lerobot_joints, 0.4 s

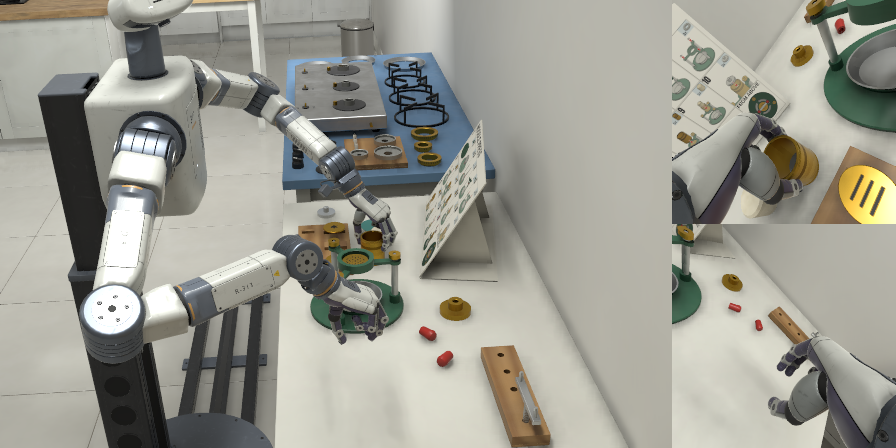R joints -14 65 2 126 50 -59 20, 436 -344 174, 0 -1 -100, 97 24 0, 38, tips 15 20 124, 23 73 126, 6 73 125, -10 40 66, -22 40 59. L joints 49 57 -83 104 40 -37 34, 508 219 54, -1 0 -100, -87 49 1, 53, tips 15 -12 125, 23 -81 125, 5 -80 125, -10 -41 59, -21 -39 54. Torso joints 739. Base. Camera 390 -1558 1047, 1 89 -47, 100 -4 -4
{"right_j1.pos": -14.0, "right_j2.pos": 64.9, "right_j3.pos": 2.2, "right_j4.pos": 125.8, "right_j5.pos": 50.5, "right_j6.pos": -58.9, "right_j7.pos": 20.1, "right_grip.pos": 40, "right_thumb_x.pos": 14.7, "right_thumb_y.pos": 19.9, "right_thumb_z.pos": 124.1, "right_index_x.pos": 23.2, "right_index_y.pos": 73.2, "right_index_z.pos": 125.7, "right_middle_x.pos": 6.3, "right_middle_y.pos": 73.3, "right_middle_z.pos": 125.0, "right_ring_x.pos": -9.8, "right_ring_y.pos": 40.0, "right_ring_z.pos": 65.8, "right_little_x.pos": -21.6, "right_little_y.pos": 39.5, "right_little_z.pos": 59.2, "left_j1.pos": 49.3, "left_j2.pos": 57.3, "left_j3.pos": -82.6, "left_j4.pos": 104.0, "left_j5.pos": 40.3, "left_j6.pos": -36.6, "left_j7.pos": 34.2, "left_grip.pos": 55, "left_thumb_x.pos": 15.1, "left_thumb_y.pos": -12.3, "left_thumb_z.pos": 124.5, "left_index_x.pos": 23.3, "left_index_y.pos": -80.7, "left_index_z.pos": 125.3, "left_middle_x.pos": 5.4, "left_middle_y.pos": -79.7, "left_middle_z.pos": 125.1, "left_ring_x.pos": -10.1, "left_ring_y.pos": -40.5, "left_ring_z.pos": 59.4, "left_little_x.pos": -21.1, "left_little_y.pos": -39.5, "left_little_z.pos": 53.7, "t1.pos": 738.6, "forward.pos": 0.0, "left.pos": 0.0, "turn_left.pos": 0.0}

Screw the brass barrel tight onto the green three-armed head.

{"right_j1.pos": -14.1, "right_j2.pos": 64.9, "right_j3.pos": 2.3, "right_j4.pos": 125.7, "right_j5.pos": 50.5, "right_j6.pos": -58.8, "right_j7.pos": 20.0, "right_grip.pos": 40, "right_thumb_x.pos": 14.6, "right_thumb_y.pos": 20.1, "right_thumb_z.pos": 124.1, "right_index_x.pos": 23.0, "right_index_y.pos": 73.3, "right_index_z.pos": 125.6, "right_middle_x.pos": 6.3, "right_middle_y.pos": 73.3, "right_middle_z.pos": 125.0, "right_ring_x.pos": -9.8, "right_ring_y.pos": 40.0, "right_ring_z.pos": 65.7, "right_little_x.pos": -21.4, "right_little_y.pos": 39.3, "right_little_z.pos": 58.7, "left_j1.pos": 56.1, "left_j2.pos": 59.4, "left_j3.pos": -80.9, "left_j4.pos": 114.5, "left_j5.pos": 44.1, "left_j6.pos": -47.2, "left_j7.pos": 37.5, "left_grip.pos": 40, "left_thumb_x.pos": 19.0, "left_thumb_y.pos": -56.4, "left_thumb_z.pos": 110.4, "left_index_x.pos": 21.4, "left_index_y.pos": -56.0, "left_index_z.pos": 120.4, "left_middle_x.pos": 5.2, "left_middle_y.pos": -56.4, "left_middle_z.pos": 118.1, "left_ring_x.pos": -10.0, "left_ring_y.pos": -41.9, "left_ring_z.pos": 56.2, "left_little_x.pos": -21.2, "left_little_y.pos": -40.8, "left_little_z.pos": 51.8, "t1.pos": 738.9, "forward.pos": 0.0, "left.pos": 0.0, "turn_left.pos": 0.0}
